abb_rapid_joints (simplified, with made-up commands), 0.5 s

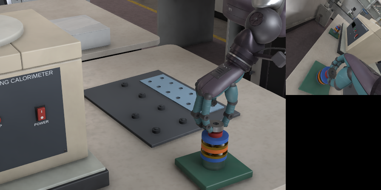R joints -55 51 -9 91 -58 27 107, 497 373 127, 0 0 -100, 100 -9 0, 28, tips 14 22 124, 23 65 125, 6 65 125, -9 40 59, -21 40 53. Torso joints 727. Base. Camera 1063 1104 631, -42 -80 -43, -88 47 -1
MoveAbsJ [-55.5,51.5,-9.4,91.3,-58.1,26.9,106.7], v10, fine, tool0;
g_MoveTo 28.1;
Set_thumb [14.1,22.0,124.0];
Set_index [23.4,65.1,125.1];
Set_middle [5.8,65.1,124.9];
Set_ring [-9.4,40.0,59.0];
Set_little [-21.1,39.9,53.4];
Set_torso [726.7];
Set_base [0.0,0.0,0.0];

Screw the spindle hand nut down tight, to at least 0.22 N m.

MoveAbsJ [-54.6,64.2,-5.9,62.6,-29.1,72.8,128.5], v300, fine, tool0;
g_MoveTo 12.4;
Set_thumb [15.1,29.7,122.9];
Set_index [23.3,62.6,124.3];
Set_middle [6.2,61.7,123.9];
Set_ring [-10.4,41.6,56.8];
Set_little [-20.9,40.6,52.3];
Set_base [-0.1,-0.2,0.0];
